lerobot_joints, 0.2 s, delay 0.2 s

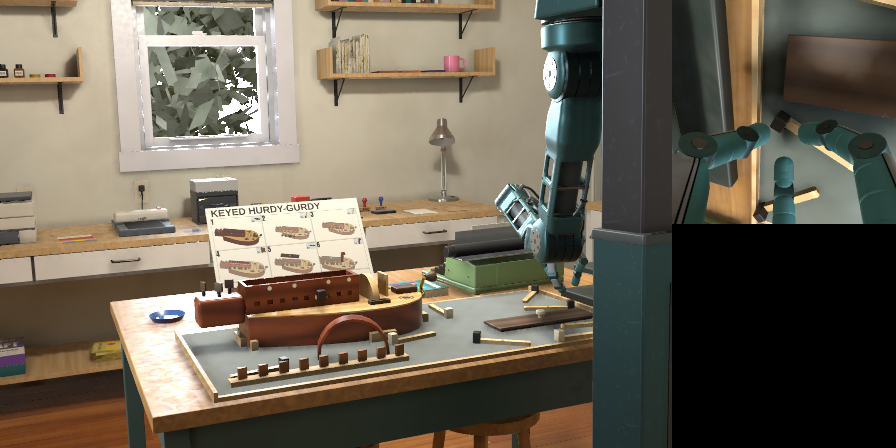R joints 21 12 98 -57 -106 -95, 386 -249 79, -4 -27 -96, 54 81 -25, 29, tips 0 -23 153, 20 12 152, -20 11 153. Torso joints 683. Base. Camera -971 1074 503, 88 -46 -14, -47 -88 -3
{"j1.pos": 21.1, "j2.pos": 11.6, "j3.pos": 98.4, "j4.pos": -57.4, "j5.pos": -106.0, "j6.pos": -94.7, "grip.pos": 20, "thumb_x.pos": 0.0, "thumb_y.pos": -22.9, "thumb_z.pos": 152.6, "index_x.pos": 20.1, "index_y.pos": 11.6, "index_z.pos": 152.3, "middle_x.pos": -19.6, "middle_y.pos": 11.3, "middle_z.pos": 152.6, "t1.pos": 683.3, "forward.pos": 0.0, "left.pos": 0.0, "turn_left.pos": 0.0}

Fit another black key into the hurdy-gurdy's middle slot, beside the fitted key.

{"j1.pos": 24.3, "j2.pos": 16.4, "j3.pos": 90.9, "j4.pos": -55.7, "j5.pos": -105.8, "j6.pos": -98.9, "grip.pos": 20, "thumb_x.pos": 0.0, "thumb_y.pos": -23.2, "thumb_z.pos": 152.6, "index_x.pos": 20.1, "index_y.pos": 11.9, "index_z.pos": 152.2, "middle_x.pos": -19.4, "middle_y.pos": 11.0, "middle_z.pos": 152.5, "t1.pos": 683.4, "forward.pos": 0.0, "left.pos": 0.1, "turn_left.pos": 0.0}
